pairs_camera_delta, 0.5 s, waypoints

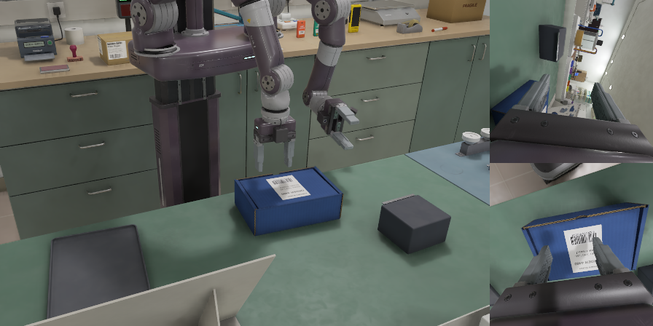R 74 0 1203, 0 89 46, 94 -15 30, 71. L 293 -82 1293, 32 57 -76, 6 -81 -59, 72. Base. Camera 689, 1 -89 -46

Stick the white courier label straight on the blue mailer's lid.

R: position x=-98 y=-16 z=-58 rotation rx=+0.1 ry=-0.1 rz=+0.2 grip=+23 | L: position x=+17 y=-24 z=-6 rotation rx=+0.0 ry=+0.0 rz=+0.0 grip=+22 | base forward=+0 left=+0 turn_left=+0.0
